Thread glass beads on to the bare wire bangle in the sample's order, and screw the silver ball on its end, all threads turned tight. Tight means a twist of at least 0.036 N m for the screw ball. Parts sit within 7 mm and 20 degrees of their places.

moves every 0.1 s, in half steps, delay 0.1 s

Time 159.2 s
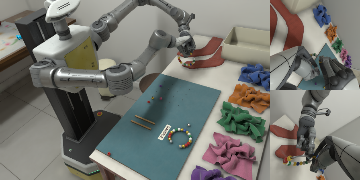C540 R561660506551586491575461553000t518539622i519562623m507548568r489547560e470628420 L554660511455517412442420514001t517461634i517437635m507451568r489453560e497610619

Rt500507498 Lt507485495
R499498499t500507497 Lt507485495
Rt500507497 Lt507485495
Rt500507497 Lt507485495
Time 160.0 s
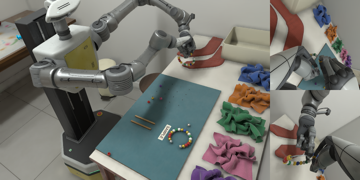C540 R562662505551586491575461553000t518539622i519562623m507548568r489547560e470630420 L554660511455517412441420514001t517461634i517437635m507451568r489453560e497610619

R504512496t499507497 Lt507485495
R504510499t499507497 Lt507485495
R503506500t499507498 Lt507485495
R499502499t499507498 Lt507485495
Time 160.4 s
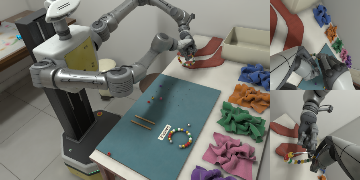C540 R564665505551586491575461554000t518539622i519562623m507548568r489547560e470632421 L554660511455517412442420514001t517461634i517437635m507451568r489453560e497610619

Rt499507498 Lt507485495
Rt499507497 Lt507485495
Rt499507497 Lt507485495
R499500499t499507497 Lt507485495
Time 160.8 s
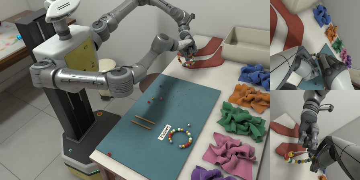C540 R564665505551586491575461554000t518539622i519562623m507548568r489547560e470632421 L554660511455517412442420514001t517461634i517437635m507451568r489453560e497610619

R501504499501502501500t499507498 Lt507485495
R506510497504502507500t499507498 Lt507485495
R507510496509498519500t499507498 Lt507485495
R507508496514494528500t499507497 Lt507485495
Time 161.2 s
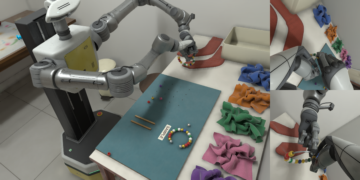C540 R565667504547588493577463553000t518539622i519562623m507548568r489547560e470631422 L554661511455517412442420514001t517461634i517437635m507451568r489453560e497610619

R504506496516494529500t499507497 Lt507485495
R503502497512496522500t499507497e501478510 Lt507485495
Rt499507498 Lt507485495
R497498500t499507498 Lt507485495
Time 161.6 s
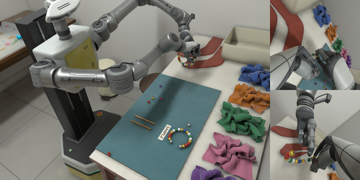C540 R566669504531595503580472553000t518539621i519562623m507548568r489547560e470627423 L554661511455517412442420514001t517461634i517437635m507451568r489453560e497610619

R497498500500500500500t499507498 Lt507485495
Rt499507498 Lt507485495
Rt499507497 Lt507485495
Rt500504499i501496499 Lt507485495
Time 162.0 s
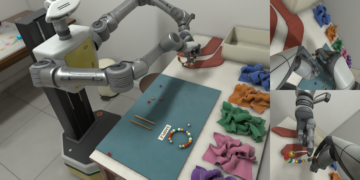C540 R566669505531595503581473553000t518539622i519562623m507548568r489547560e470627423 L554661511455517412442420514001t517461634i517437635m507451568r489453560e497610619

Rt500501500i500499500 Lt507485495
Rt500499500i500501500 Lt507485495
Lt507485495
Rt500499499i500501499 Lt507485495
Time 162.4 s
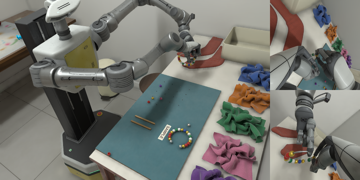C540 R566669505531595503580473553002t518537622i519563624m507548568r489547560e470627423 L554661511455517412442420514001t517461634i517437635m507451568r489453560e497610619

Rt500499500 Lt507485495
Rt499495500i499504500 Lt507485495
Ri499505500m500499505r500498505 Lt507485495
Rm500498508r500497507 Lt507485495
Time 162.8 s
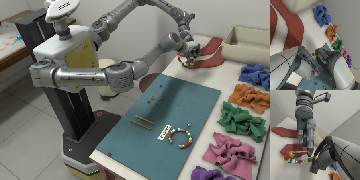C540 R566669505531595503580473553006t517534622i518566623m507548568r489547560e470627423 L554660511455517412442420514001t517461634i517437635m507451568r489453560e497610619

Rm499498508r500498508 Lt507485495
R494494500499500499500i500501500m499500506r500499506 Lt507485495
R492488500496502493500m500501504r500499504 Lt507485495
R486482502494504487500m500500502 Lt507485495
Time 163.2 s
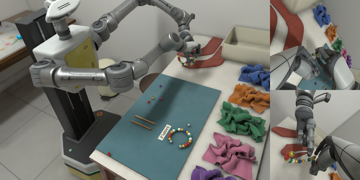C540 R565668505532595502580472553009t517532622i518569623m507546578r489544569e470627422 L554661511455517412442420514001t517461634i517437635m507451568r489453560e497610619

R480474502491504481500m500500502r500500501 Lt507485495
R472470493488504478500r500500501 Lt507485495
R462470475487506477500m500501501 Lt507485495
R451482452491506481500e480498445 Lt507485495
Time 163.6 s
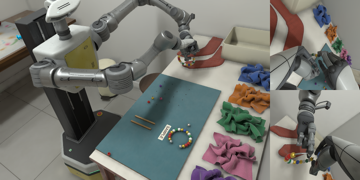C540 R561663504544589494578465553010t517532622i518570624m507546580r489543571e469627418 L554661511455517412442420514001t517461634i517437635m507451568r489453560e497610619

R442498431497504494500e470502425 Lt507485495
R435512419503506506500e464504422 L495498494t507485495
R427520420505510514500 L491498484t507485495
R423526427506512519500 L486496472t507485495
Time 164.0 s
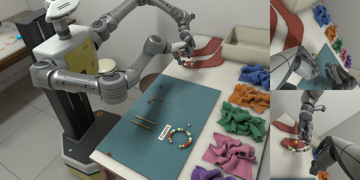C540 R549663489547588491579463549010t517532622i518570624m507547580r489543571e461628401 L554661511455517412441420514001t517461634i517437635m507451568r489453560e498610619

R420528432506514522500 L481496464t507485495
R418526434507514523500e456490440 L475498452t507485495
R415526434509514524500 L470498441501500499500t507485495
R415528434509516524500 L465496429t507485495
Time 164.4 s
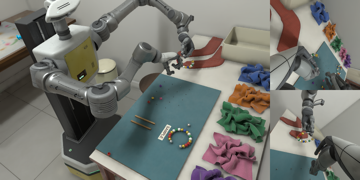C540 R533669476534594492587472540010t517532622i518570624m507547580r489543571e451628388 L550661502455518412442420514001t517461634i517437635m507451568r489453560e501610615

R415528434507516526500 L461496419t507485495
R418528434507516526500 L459498413501500499500t507485495
R417528435507514523500e440494446 L456498410t507485495e534478445
R419528438507514523500 L457496414501498499500t507485495
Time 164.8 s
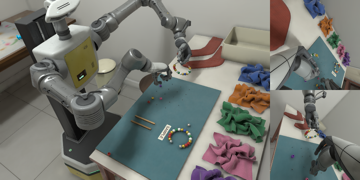C540 R515675462518598495595484528010t517532622i518570624m507547580r489543571e439628376 L542660485455519413441420513001t517461634i517437635m507451568r489453560e507607606

R426524443506514522500 L461496422t507485495
R440520452506512519500 L466498433t507485495
R454516464505508514500 L473498446500500500500t507485495
R467510476504506510500 L479498457t507485495
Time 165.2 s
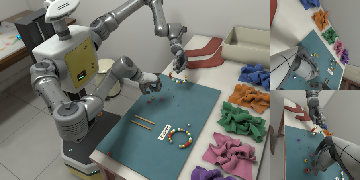C540 R501680451505600499598495519010t517532622i518570624m507547580r489543571e428628368 L535660469456520413440421512001t517461634i517437635m507451568r489453560e512602596

R482504489 L483498467501500499500t507485495
L487500477t507485495
Lt507485495
Lt507485495
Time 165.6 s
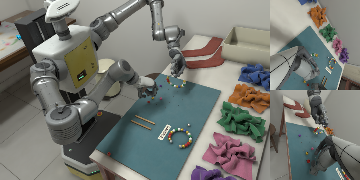C540 R498681449502600500599498517010t517532622i518570624m507547580r489543571e427628367 L532660463455521413440421512001t517461634i517437635m507451568r489453560e513601591

Lt507485495
Lt507485495
Lt507485495
Lt507485495
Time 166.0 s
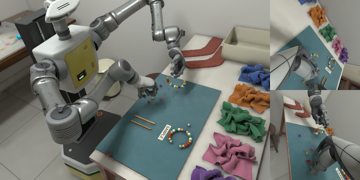C540 R498681449502600500599498517010t517532622i518570624m507547580r489543571e427628367 L532660463456521413440421512001t517461634i517437635m507451568r489453560e513601591

Lt507485495
Lt507485495
L496498501t507485495
Lt507485495
Lt507485495
R499500501 Lt507485495
R499516501 Lt507485495
R500536503 Lt507485495
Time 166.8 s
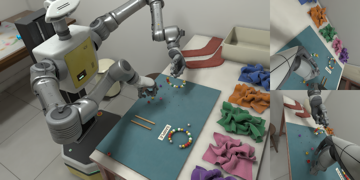C540 R498681450502600500598498517010t517532622i518570624m507547580r489543571e427629367 L532660463456521413440421512001t517461634i517437635m507451568r489453560e513601591

R499544501 Lt507485495
R500540500 Lt507485495
R499530501e504522499 L497498500t507485495
R497522500 Lt507485495
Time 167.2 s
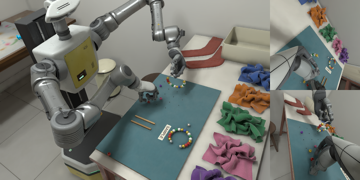C540 R498690450502600500599498517010t517532622i518570624m507547580r489543571e428636367 L532660463456521413440421512001t517461634i517437635m507451568r489453560e513601591

R497512500 Lt507485495
Lt507485495
Lt507485495
Lt507485495
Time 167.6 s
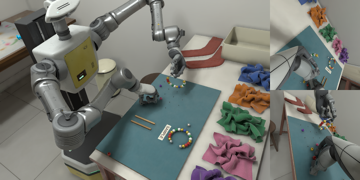C540 R498692450502600500599498517010t517532622i518569623m507547580r489543571e428637367 L532660463456521413440421512001t517461634i517437635m507451568r489453560e513601591

Lt507485495
Lt507485495
Rt500502500i500498500 Lt507485495
Rt500504500i500496500 Lt507485495
Lt507485495
Rt501504500i501496500 Lt507485495
R497500500t501504500i501496500 Lt507485495
Rt501504500i501496500 Lt507485495
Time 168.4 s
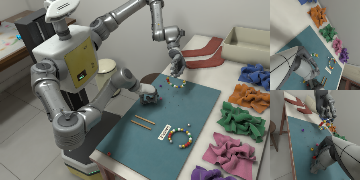C540 R498692450502600500599498517002t517537622i519565623m507547580r489543571e428637367 L532660463456521413440421512001t517461634i517437635m507451568r489453560e513601591

Rt501504500i500496500 Lt507485495
Rt500501500i500499500 Lt507485495
Rt500503499i500496498m500500498r500500498 Lt507485495
Rt500506497i501493496m500500496r500500497 Lt507485495
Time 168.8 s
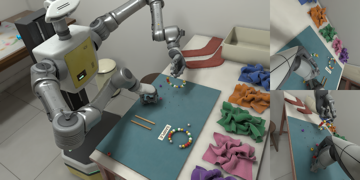C540 R498692450502600500599498517001t518539622i519564624m507547580r489543571e428637367 L532660463456521413440421512001t517461634i517437635m507451568r489453560e513601591

R497498500t500507497r500500497 Lt507485495
R499490501t500507498i501493498m500500497r500500497 Lt507485495
R499478501t500507498m500500497r500500497 Lt507485495
R500466500t500507498m500500497r500500497 Lt507485495
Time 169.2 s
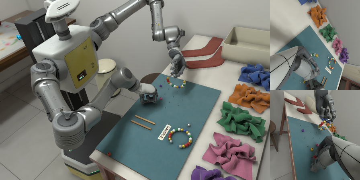C540 R498690450502600500599498517000t518540622i519563623m507547575r489543567e428635367 L532660463456521413440421512001t517461634i517437635m507451568r489453560e513601591

R504452499497498497500t500507498i501493497m500500497r500501497 Lt507485495
R516438497496494493500t500507498m500500497r500501497 Lt507485495
R531434496495490486500 Lt507485495
R548442494493484477500t500507497m500500497r500501497 Lt507485495
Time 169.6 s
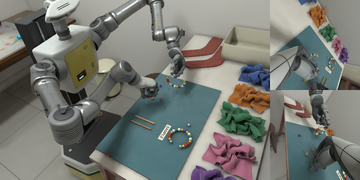C540 R502679449507600498598493521000t518540622i519563624m507547571r489544563e428628368 L532660463456521413440421512001t517461634i517437635m507451568r489453560e513601591

R558452493492480470500t500507497m500500497e499496499 Lt507485495
R561458490490480468500t500507497m500501497r500501498e500502500 Lt507485495
R561460490490480468500t500507498r500502499e503508500 Lt507485495e502498493
R563460492492480470500t500507498i501492496 Lt507485495
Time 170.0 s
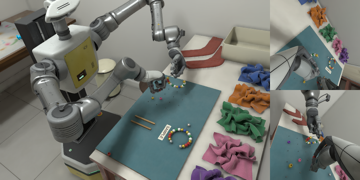C540 R516670447528596493590476536000t518540622i519563624m507548568r489546560e428627368 L532661463456521413440421512001t517461634i517437635m507451568r489453560e513601591

R564460496492482470500t500507498 Lt507485495
R569464505492482470500t500507498 Lt507485495
R567470520493484474500t500507498 Lt507485495
R559480538495490483500t500508497 Lt507485495
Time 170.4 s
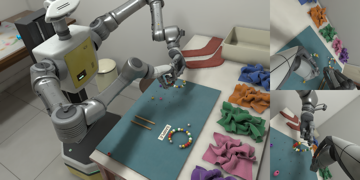C540 R531662448547588492578462549000t518540622i519563623m507548568r489547560e432630370 L532660463456521413440421512001t517461634i517437635m507451568r489453560e513600591

R544490549499494490500t500508497 Lt507485495
R531496543t500508497e541510533 Lt507485495
R516498529500500497500t500507497e526502520 Lt507485495
Rt500507497e512502511 Lt507485495
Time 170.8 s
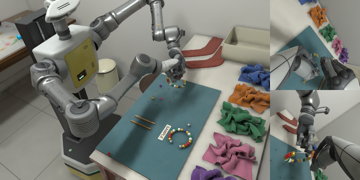C540 R539661457551586493576459551000t518540622i519563623m507548568r489547560e440631376 L532660463456521413440421512001t517461634i517437635m507451568r489453560e513600591

Rt500507498 Lt507485495
Rt500507498 Lt507485495
Rt500507498 Lt507485495
R500502500t500508497 Lt507485495
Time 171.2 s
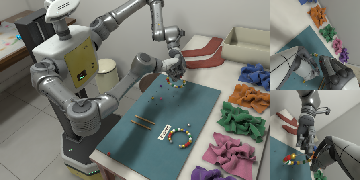C540 R539661457551585493575459551000t518540622i519563623m507548568r489547560e441632377 L532660463456521413440421512001t517461634i517437635m507451568r489453560e513600591

R504508502500498500500t500508497 Lt507485495
R507514502t500508497 Lt507485495
R507514499t499507497 Lt507485495
R506512497t499507498 Lt507485495
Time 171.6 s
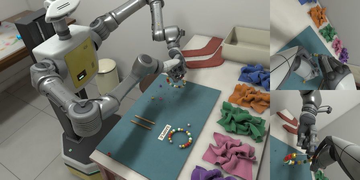C540 R541663457551586493575459552000t518540622i519563623m507548568r489547560e441634377 L532660463456521413440421512001t517461634i517437635m507451568r489453560e513600591

R504510499t499507498 Lt507485495
R503506500t499507498 Lt507485495
Rt499508497 Lt507485495
Rt499508497i501493497 Lt507485495
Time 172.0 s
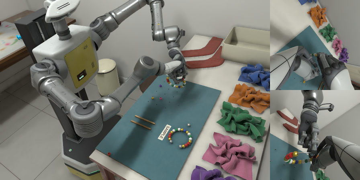C540 R542665457551586493575459552000t518540622i519563623m507548568r489547560e442635378 L532660463456521413440421512001t517461634i517437635m507451568r489453560e513600591

Rt499508497 Lt507485495
Rt499508497 Lt507485495
R499500499t499508497 Lt507485495
R501504499t499508497 Lt507485495
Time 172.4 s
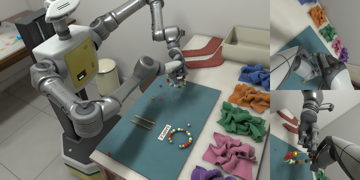C540 R542665457551586493575459552000t518540622i519563623m507548568r489547560e442635378 L532660463456521413440421512001t517461634i517437635m507451568r489453560e513600591

R503508497503498506500t499507498 Lt507485495
R506510497508494517500t499507498 Lt507485495
R507508496513494526500t499508497 Lt507485495
R507506496516494529500t499508497 Lt507485495
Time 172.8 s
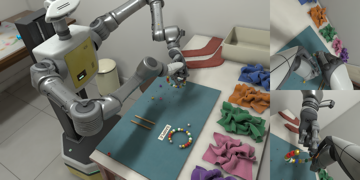C540 R543668457542591499578465552000t518540622i519563623m507548568r489547560e443631378 L532660463456521413440421512001t517461634i517437635m507451568r489453560e513600591

R503504497512496522500t499508497 Lt507485495
R500500500507498510500t499508497 Lt507485495
R499498499t499508497 Lt507485495
Rt499508497 Lt507485495
